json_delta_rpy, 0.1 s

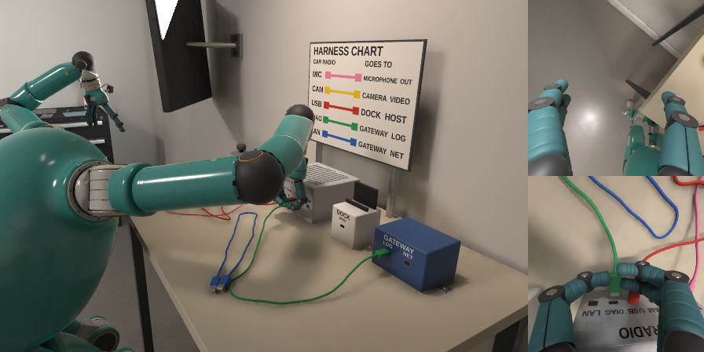R 486 -357 42, -5 12 -99, 12 99 11, 9, tips 0 -15 129, 12 9 129, -12 12 131. L 340 419 165, 24 9 -97, 33 -94 0, 126, tips 0 75 145, 12 -74 147, -12 -74 147. Base. Camera -184 -991 432, 65 69 -31, 73 -68 0

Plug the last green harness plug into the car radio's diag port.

{"right": {"position": {"x": 3.1, "y": -0.7, "z": 0.4}, "rotation": {"roll": 0.0, "pitch": 0.2, "yaw": -0.3}, "grip": 0.00}}
